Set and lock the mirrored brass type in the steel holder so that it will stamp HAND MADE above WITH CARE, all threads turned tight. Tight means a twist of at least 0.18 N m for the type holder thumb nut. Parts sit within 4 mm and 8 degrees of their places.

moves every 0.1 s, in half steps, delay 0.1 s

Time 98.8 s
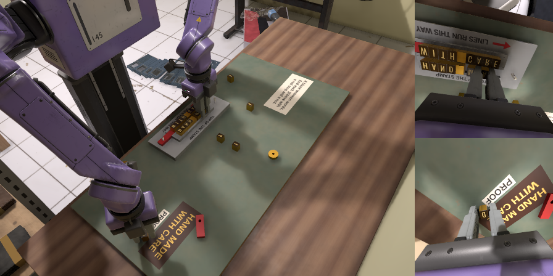C549 R451665322500600500595500531024e400552354 L482661414500600500560500580013e499548472

hold
hold
hold
hold
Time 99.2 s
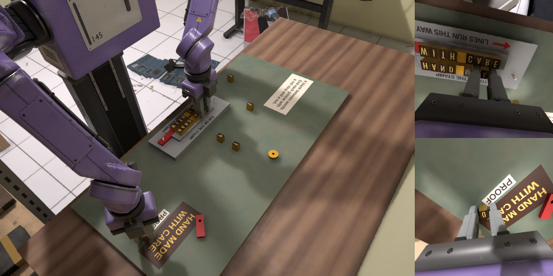C549 R451665322500600500595500531013e400552354 L482661414500600500560500580019e499548472

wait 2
R500494500 L500498500
R500470500 L500490500
R502444503500496500500 L500478500
R508434521500472500500 L499462503
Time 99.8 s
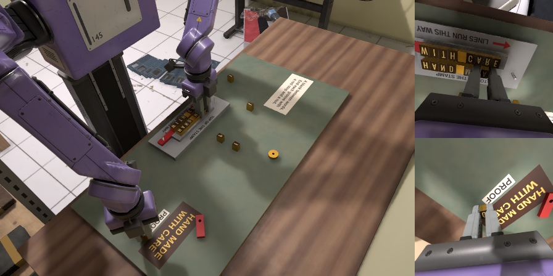C549 R451663322500600500595500531013e399551354 L482661414500600500560500580019e499548472

R515438545499444498500e470466511 L501454506e502482529
R525456576497410499500e473474509 L517462527500504500500e512482547
R536470598496386498500 L536478555500508500500e526488566
R542482615496372498500 L558490591500514500500e535490593
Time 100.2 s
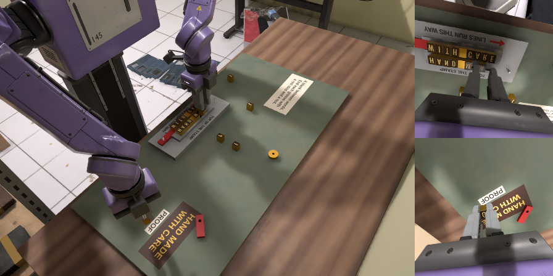C549 R454654329501600499581500558013e395546356 L483654416500600500561500580019e499545476

R547490624497366495500 L572498615500516500500e538492617
R547496628499364494500 L581498629500518500500e538498636
R546498629500362493500 L582500635500520500500e531506647
R544498627501362495500 L583500637500520500500e523516657
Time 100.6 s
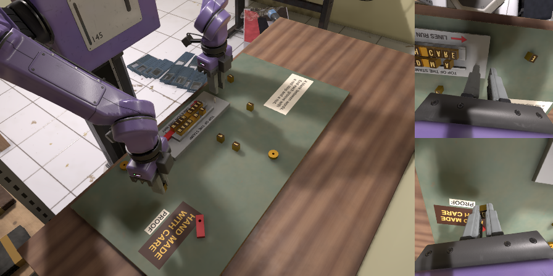C549 R461653348504600499522500598013e394545357 L494654433500600500567500574019e505544493

R544498627501362495500 L581500633502520499500e512524659
R544498627501364495500 L568500616502518499500
R544498630504362495500 L551500588502514499500
R544498630504362495500 L530500554
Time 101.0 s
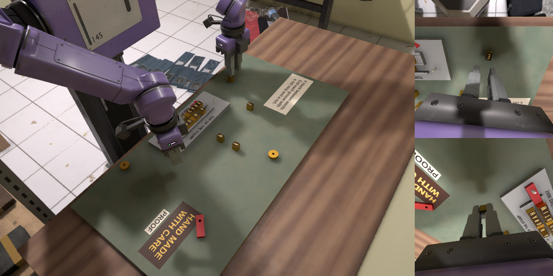C549 R468653368506600503450500587013e397549355 L506654453500600499574501567019e508547518

R542500627507362496500e556548499
R542500627507364496500e563552504
R542500627508364498500e570556511
R540500628506362499500e577554523
